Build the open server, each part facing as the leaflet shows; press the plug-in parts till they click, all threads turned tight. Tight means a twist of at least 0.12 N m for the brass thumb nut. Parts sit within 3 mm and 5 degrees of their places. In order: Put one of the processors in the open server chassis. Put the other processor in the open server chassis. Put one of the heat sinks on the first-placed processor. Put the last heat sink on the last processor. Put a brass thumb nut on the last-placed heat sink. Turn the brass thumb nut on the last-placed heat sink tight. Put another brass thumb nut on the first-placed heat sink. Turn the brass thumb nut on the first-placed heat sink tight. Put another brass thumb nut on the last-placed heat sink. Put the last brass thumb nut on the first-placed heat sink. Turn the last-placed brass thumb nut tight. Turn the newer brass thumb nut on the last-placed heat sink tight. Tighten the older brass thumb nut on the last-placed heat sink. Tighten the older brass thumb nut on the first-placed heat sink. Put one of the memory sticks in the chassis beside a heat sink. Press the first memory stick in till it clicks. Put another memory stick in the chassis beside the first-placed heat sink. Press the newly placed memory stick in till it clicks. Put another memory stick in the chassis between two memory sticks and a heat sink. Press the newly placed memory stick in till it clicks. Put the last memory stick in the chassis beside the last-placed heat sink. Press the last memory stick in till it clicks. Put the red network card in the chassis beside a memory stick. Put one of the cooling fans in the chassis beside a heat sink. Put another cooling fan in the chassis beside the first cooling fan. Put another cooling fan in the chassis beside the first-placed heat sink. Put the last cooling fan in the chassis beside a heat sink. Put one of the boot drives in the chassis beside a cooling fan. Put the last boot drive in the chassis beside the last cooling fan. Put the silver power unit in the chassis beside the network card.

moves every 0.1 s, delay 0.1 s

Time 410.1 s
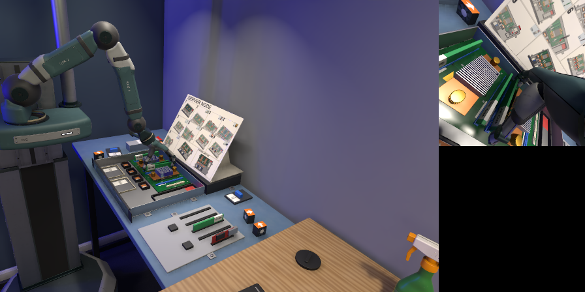C524 R446665554501599485583508556096t515477617i522620617m504609622e401526533

Rt500497497i500502497m500505497
Rt498498498i500502498
Ri500501500
Ri500500501
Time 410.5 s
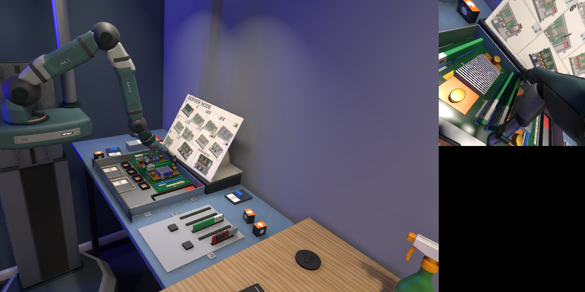C524 R446666554500599485582509556096t516474614i522622614m504613619e401526532

R500492500
R500478500t501500500
R492474496502504501500
R478483490505510502500m500502498
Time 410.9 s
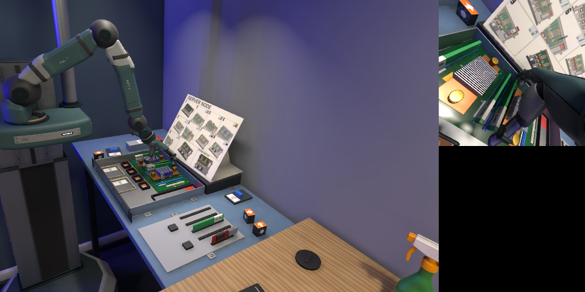C524 R446660554500599485583508555096t515473614i522622615m504614619e397521531

R470495486507513503500i500499500m500504498
R469503486508513503500m500505499
R477506489506510503500m500504499
R489503494m500503499
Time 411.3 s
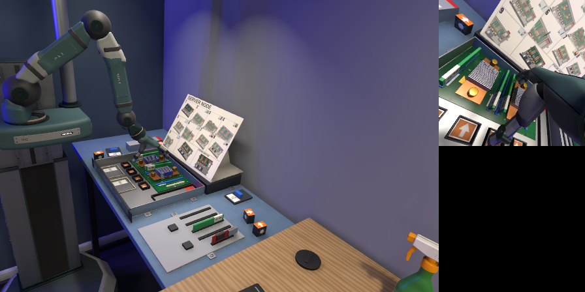C524 R433658549495600496591507541096t516474614i522621615m504618617e395518529

hold
R500500500500500500500t499500500
hold
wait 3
R500507498
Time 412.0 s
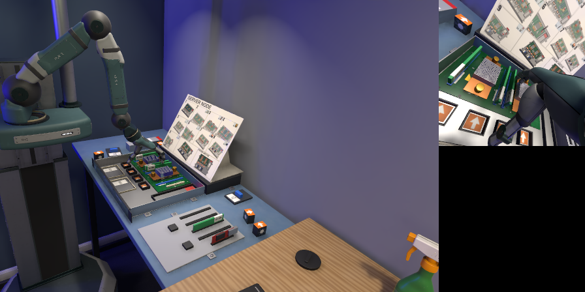C524 R432659549494600497592507538096t515474614i522621615m504620616e395518529

R500514497500501500500
R499517497
R498516498
R497520497i500497502
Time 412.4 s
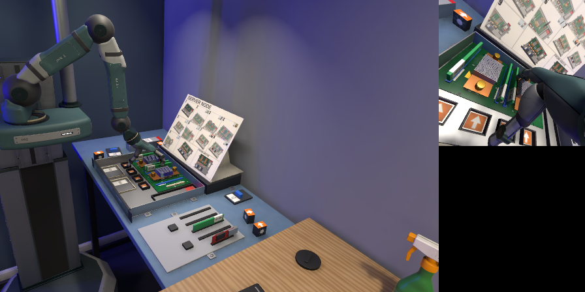C524 R431663548496600499593504538096t515474614i520626612m504620616e399522530

R497523497i501494504
R498519498i502489507
Ri504484510
Ri505480512
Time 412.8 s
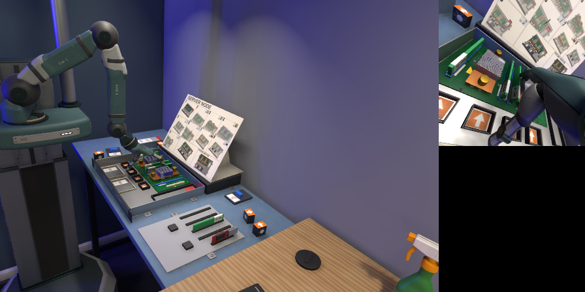C524 R431666547500600500593500537096t515473614i517633606m504621616e401526531

R499510500i505478513
R500502501i505475513m500501500
R501492503i506473514
R501485503i506473513
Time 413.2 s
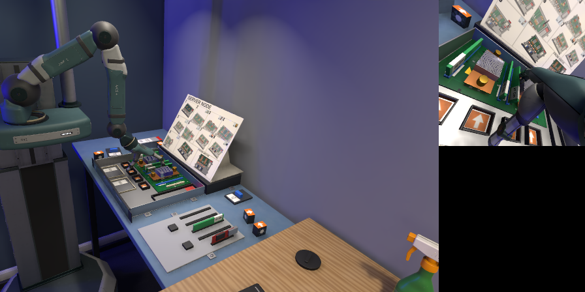C524 R432665548500600500593500537096t515473614i519626611m504620616e399523530

R499482501i503477510
R499487500i501487505
Ri499507498
Ri498516494
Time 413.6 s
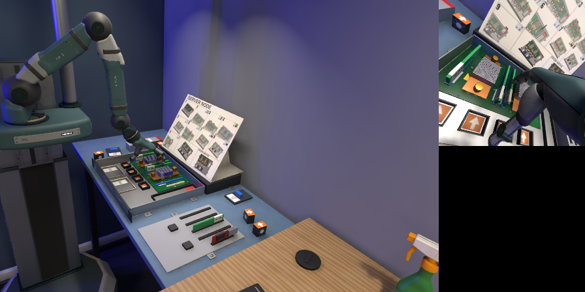C524 R432659548494600498592506538096t515474615i524604622m504621616e395518529

Ri498515494
Ri498509496
Ri499504498
hold
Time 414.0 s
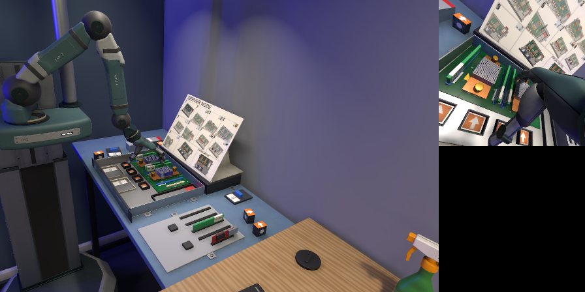C524 R432659548494600497592507538096t515474615i521620616m504621616e395518529

hold
R491499494499501502500
R483499488498501505500
R482501486497501506500
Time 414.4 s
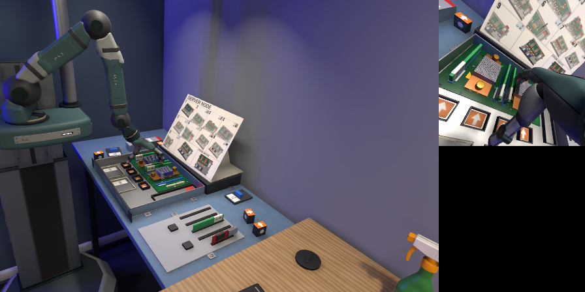C524 R427659545489599496592512537096t515474615i521620615m504621616e394517528

R485504488498501505500
R490508492499501503500
R495511496
R498514498
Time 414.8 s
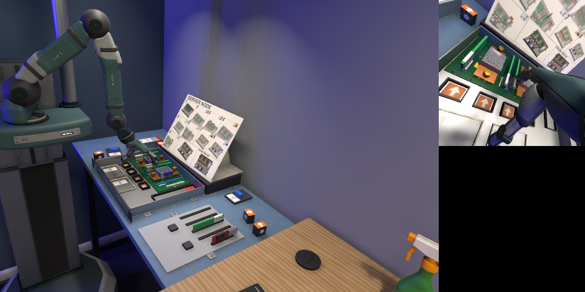C524 R424661542487599495592514535096t515474615i521623614m504621616e395517527

R499518498499500502500i501497502
R499521498i502494504
R499522498i502490506
R499520498i503486508
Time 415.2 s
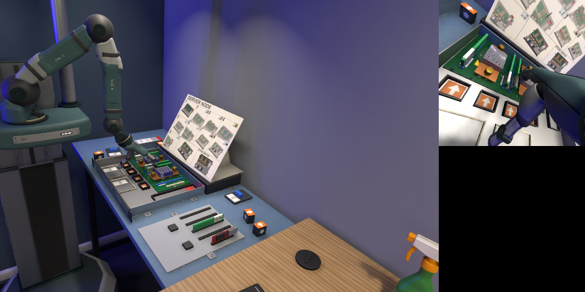C524 R423666542490599497593510535096t515473614i519627611m504621616e399522529

Ri504486507
hold
R498500499i505491505
R498492500i506490505m497501500
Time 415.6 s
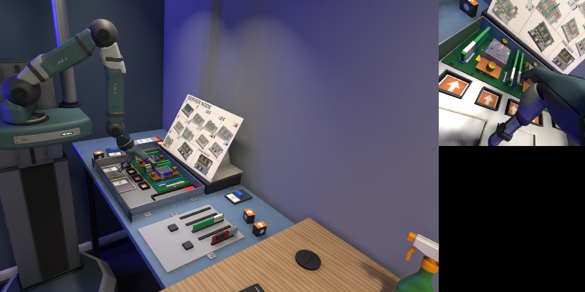C524 R424668542487599495593514535096t515474615i519622614m507620616e400524529

R498482501m496501500
R497476502
R498475503i506495503m495502499
R499485503i505498502m498501499
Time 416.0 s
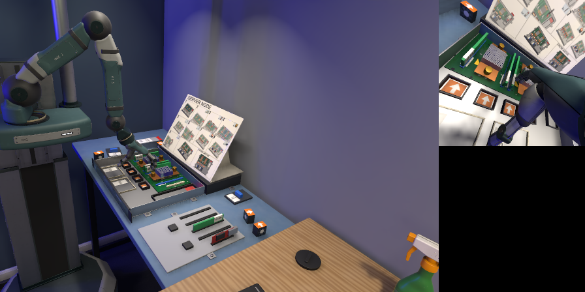C524 R423659542485599494592516535096t515474615i523613618m503621616e394516526

R500495502i501503500m501500500
Ri497506497
Ri496506496
Rm501500500
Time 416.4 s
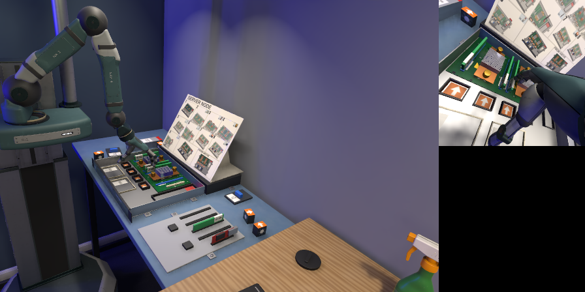C524 R423658542485599494592516535096t515474614i522619616m503621616e393515526

hold
hold
R500494500t501497498i500502498m500502498
R499489500
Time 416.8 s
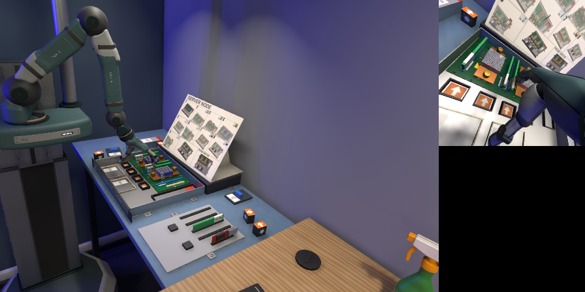C524 R423656542485599494592516535096t515472613i521621614m504622615e392514526

R499491500t500498499i500502499
hold
hold
hold
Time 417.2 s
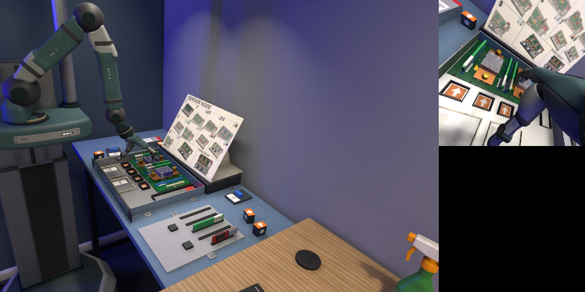C524 R423655542485599494592516535096t515471613i521622613m504623614e390512525

hold
B505500500
B513500499
B524500499
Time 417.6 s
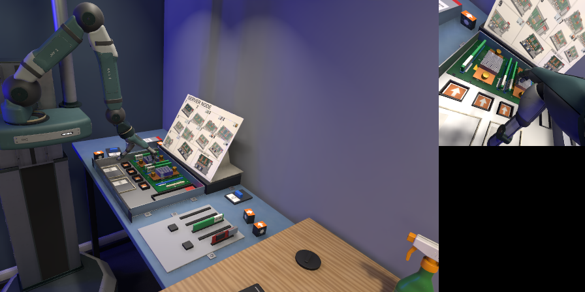C524 R424655541485599494592516535096t515471613i521622613m504623614e392512524

B533500498
B542500498
B549500498
B555500498
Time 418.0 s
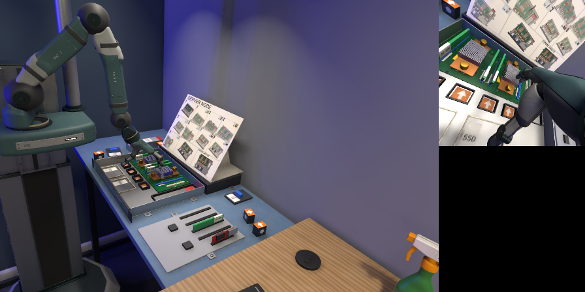C524 R437655524485599494592516535096t515471613i521622613m504623614e402512510

B561500497
B565500496
B568500496
B570500497
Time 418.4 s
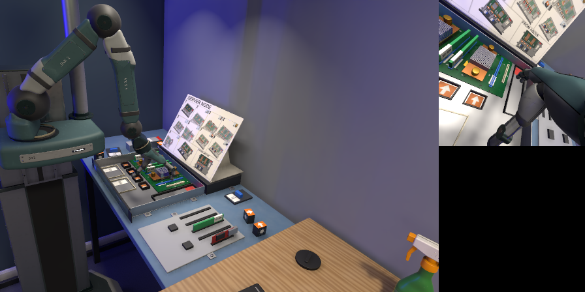C524 R452655504485599494593516534096t515471613i521622613m504623614e419512487

B570500497
B569500496
B566500496
B562500497
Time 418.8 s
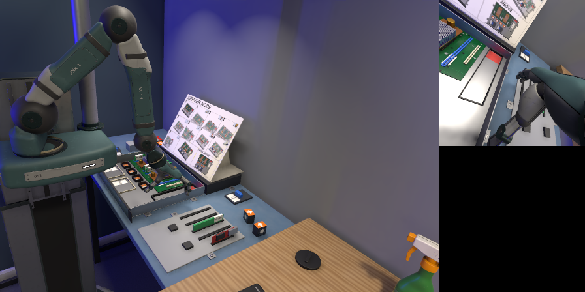C524 R472655476485599495593516533096t515471613i521622613m504623614e437512463

B556500497
R499500500500500499500 B550500498
B542500498
B534500498
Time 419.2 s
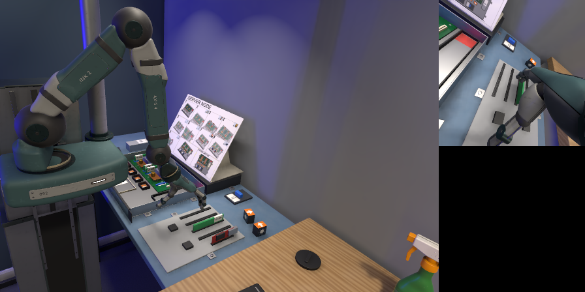C524 R483655461485599495593516533096t515471613i521622613m504623614e450512445

B524500498
B515500499
hold
hold
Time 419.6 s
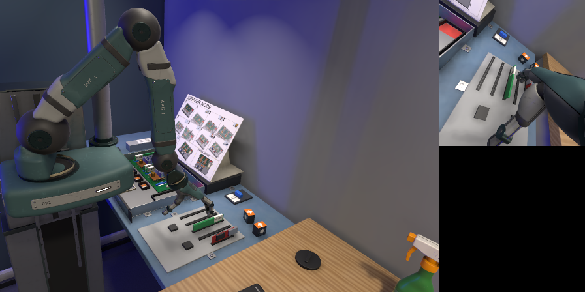C524 R488655454485599495593516532096t515471613i521622613m504623614e454512439

hold
R500500500
hold
hold
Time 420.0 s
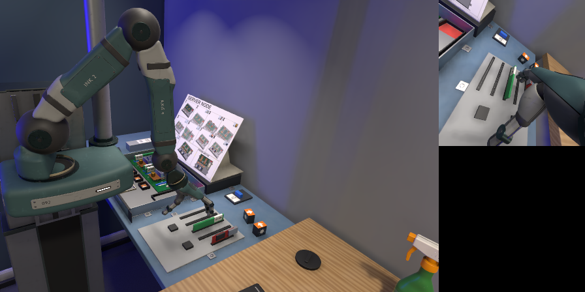C524 R487655455485599495593516532096t515471613i521622613m504623614e454512439

hold
R501493500501505502500
R503487500503510505500
R506489500505517509500
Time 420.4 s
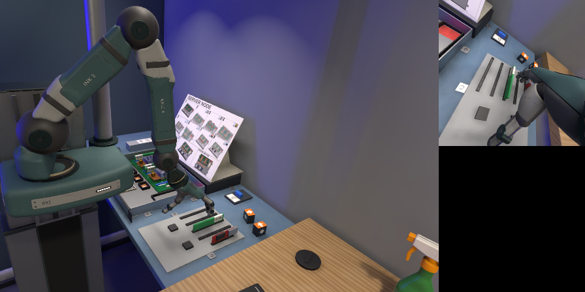C524 R488652455482598498595518526096t515471613i521622613m504623614e452510438

R507496501506523512500
R508500501506526513500
R508501500505527513500
R508501500504527513500
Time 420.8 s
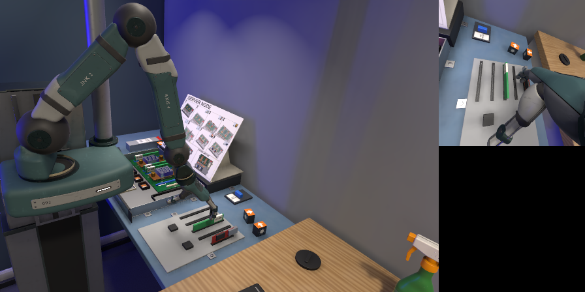C524 R490651456467593517594535493096t515471613i521622613m504623614e452510437

R507500500503527513500
R507501500502527512500
R507501501501527511500
R507500501500528511500
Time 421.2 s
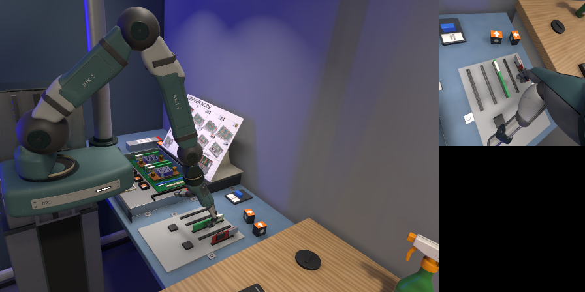C524 R493652457461585536576551460096t515471613i521622613m504623614e455512436

R506500501499528511500
R506501501498528511500
R506501502497528511500
R506500502496528511500
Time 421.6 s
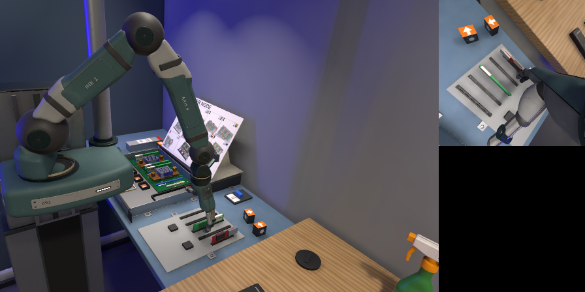C524 R496652458465580550543561433096t515471613i521622613m504623614e458515437

R505500502495528510500
R505500503494527510500
R505500503492527509500
R506499504491527509500
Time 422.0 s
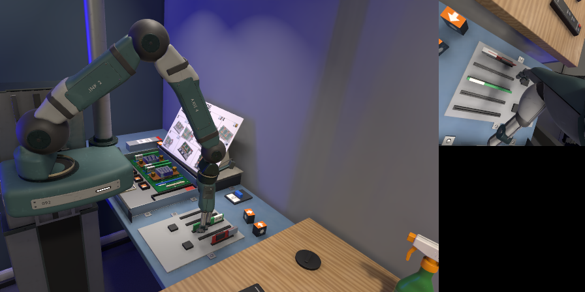C524 R499651459476580555503557418096t515471613i521622613m504623614e461519439

R506499504490527509500
R506499505488526508500
R505500505487526508500
R506500504486526507500
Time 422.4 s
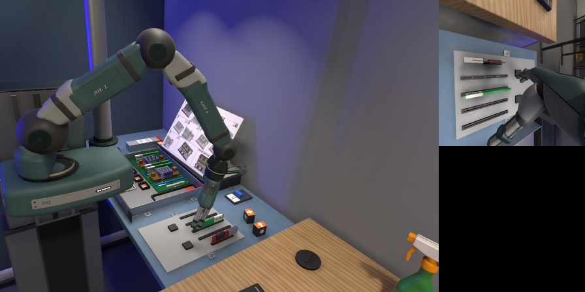C524 R502651461486586548463540416096t515471613i521622613m504623614e464524442

R506499504485525506500
R506499505483524506500
R506500506482523506500
R507505506481522505500
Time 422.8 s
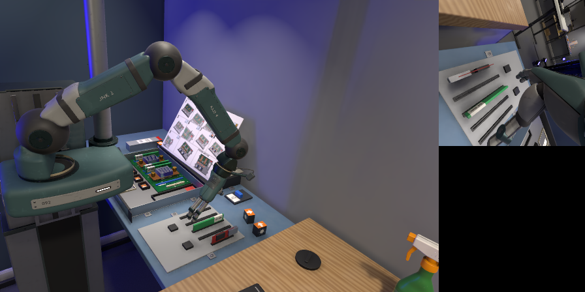C524 R505652463491596527428513431096t515471613i521622613m504623614e468533447

R506512505482520504500
R504524503487514502500
R502531501494507501500
R501522499498502500500
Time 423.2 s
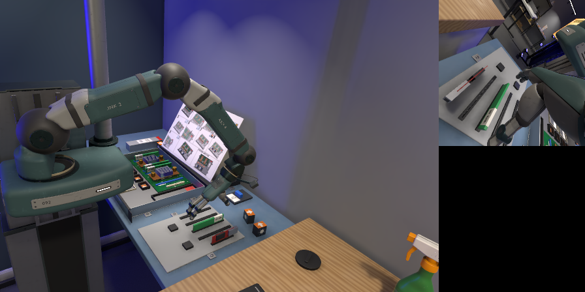C524 R507660463491599512417499444096t515471613i521622613m504623614e474547451

hold
hold
hold
hold
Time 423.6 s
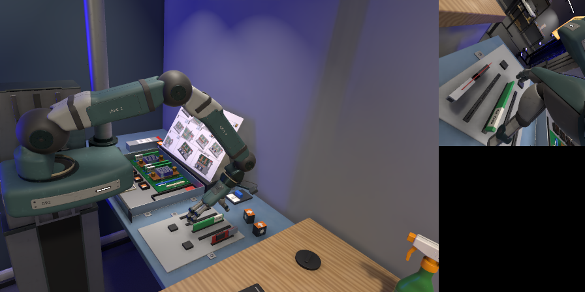C524 R507662463491599512417500444096t515471613i521622613m504623614e474548451

R500500500
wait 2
R498500501
R497501501
R498502501
R499503500
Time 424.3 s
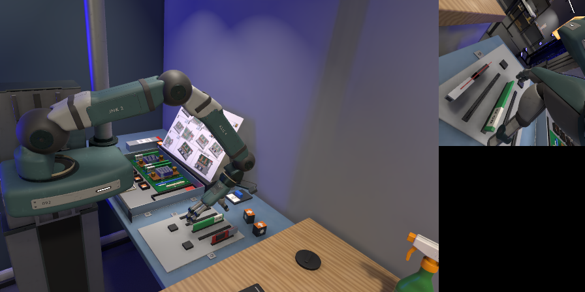C524 R506663463491599512417500444096t515471613i521622613m504623614e474548451

R500507500
R500510500
R500508500
hold
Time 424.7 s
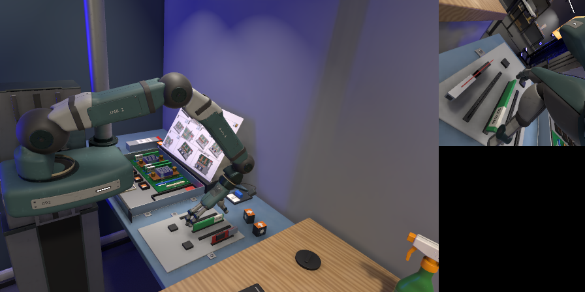C524 R506666464491599512417499444096t515471613i521622613m504623614e475551452

hold
hold
Rt500505503i500495504m500495504
hold
Ri500495504m500495504
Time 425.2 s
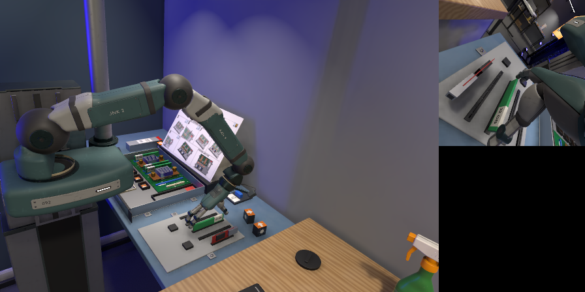C524 R506666463491599512417500444096t515473614i521620615m504621617e475551452

Rt500498499i500498501m500495503
Rt500499499i500497501m500499500
Rt500506503i500493503m500498500
Rt501513506i500489504m500497500
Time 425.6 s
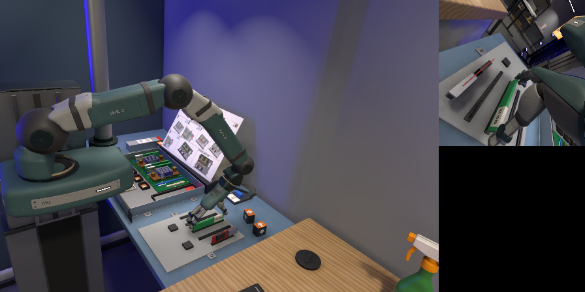C524 R506666463491599512417500444096t515473614i521617617m504616619e475551452

Rt501514506i500489504m500496501
Rt501514505i500487505m500495502
Rt501514506m500496502
Rt500514505i499486505
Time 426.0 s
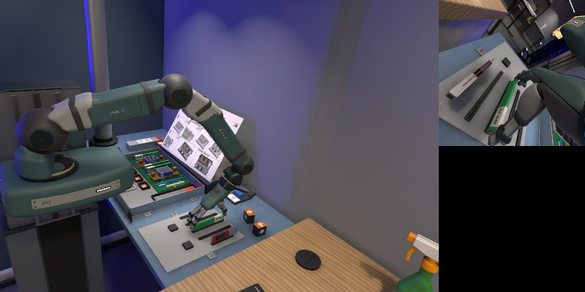C524 R506666464491599512417500444096t515477617i522616618m504611621e475551452

Rt500513505i499485506
R500499499
R500497500
R500489497500501500500
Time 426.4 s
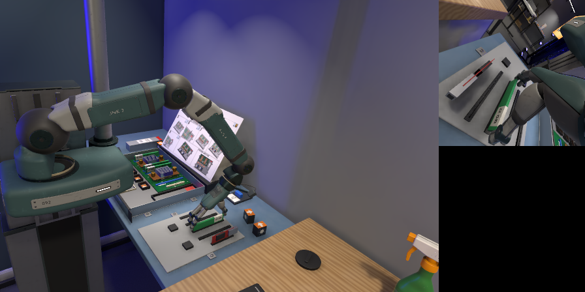C524 R506666463491599512417500444096t515478617i522617618m504609621e475551452

R501478493500502499500
R504472482500505499500t501511504
R508473467500508500500
R511475456500511501500
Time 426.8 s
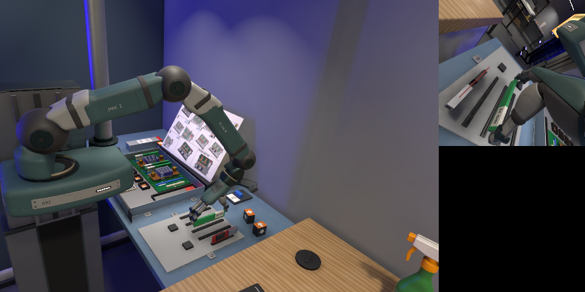C524 R507657458493599513414501448096t515478617i522617618m504609621e474542445

R511476453500512501500
R510477454500512500500
R510477455499512500500
R510479459499511500500
